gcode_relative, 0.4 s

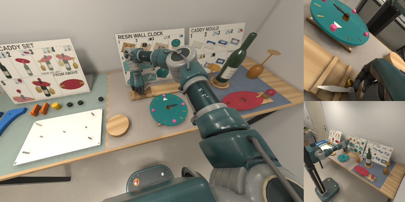R 566 -58 12, 0 0 -100, -100 0 0, 1, tips 18 34 107, 19 56 108, 6 44 67, -10 40 59, -21 40 54. Base. Head -14 53. Camera 127 -19 494, 58 -14 -80, -24 -97 0

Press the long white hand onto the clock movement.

G91 G1 X0.0 Y0.0 Z0.0 A0.0 B0.0 C0.0 S2.5
M100 (thumb) -0.6 -7.4 3.0
M100 (index) -0.9 7.4 3.8
M100 (middle) 0.1 0.1 0.9
M100 (ring) 0.1 -0.1 1.1
M100 (little) -0.4 0.0 1.0
